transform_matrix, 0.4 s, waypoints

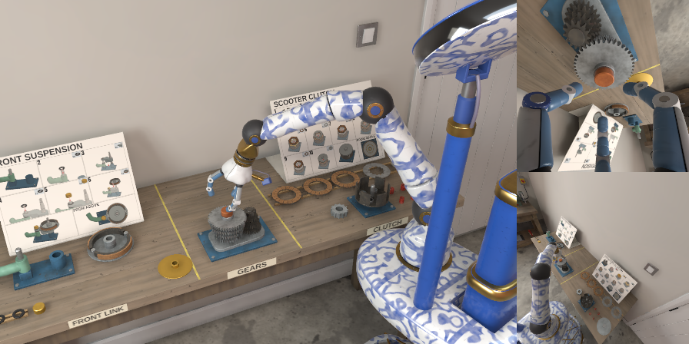R 511 385 171, 29 26 -92, -27 95 18, 68, tips 0 -42 147, 36 21 147, -36 21 147. Base. Camera -620 1100 1162, 67 -49 -56, -60 -80 -2
matrix: -0.921 -0.265 0.285 0.511 -0.193 0.947 0.257 0.385 -0.338 0.182 -0.923 0.171; gripper: 0.068; thumb: 0.000 -0.042 0.147; index: 0.036 0.021 0.147; middle: -0.036 0.021 0.147
base: 0.000 0.000 0.000

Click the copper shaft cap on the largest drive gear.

matrix: -0.826 -0.314 0.468 0.529 -0.117 0.908 0.403 0.399 -0.552 0.278 -0.786 0.238; gripper: 0.070; thumb: 0.000 -0.043 0.147; index: 0.037 0.021 0.146; middle: -0.037 0.021 0.147
